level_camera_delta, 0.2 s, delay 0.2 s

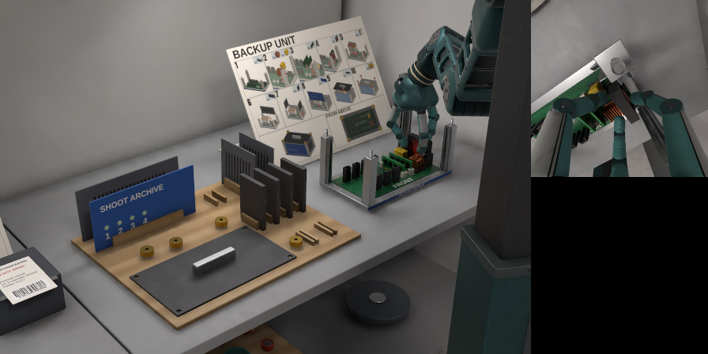R 340 750 1605, 11 99 1, 91 -10 -39, 39, tips 0 -29 153, 24 14 153, -24 14 153. Base. Camera 816, 0 46 89, 100 1 0

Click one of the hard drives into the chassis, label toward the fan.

R480442487500500501538t500480500i519511500m482511500 B500500500
